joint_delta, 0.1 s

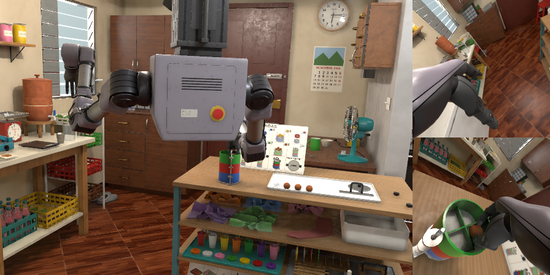R joints 36 14 77 25 -73 -30, 667 -351 926, 11 -10 -99, 91 42 6, 11, tips 15 27 124, 22 63 125, 5 44 67, -12 41 59, -27 38 54. L joints 57 26 95 27 -115 3, 592 425 1214, 0 0 -100, -100 0 0, 96, tips 15 12 123, 26 -105 124, 5 -106 125, -16 -106 122, -40 -102 103. Torso joints 789. Base. Camera -1181 236 1357, 96 -22 -18, -22 -97 4

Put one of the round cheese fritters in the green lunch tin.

R500500500500500500501t500499500i500501500m500500500r500500500l500500500 B500500500
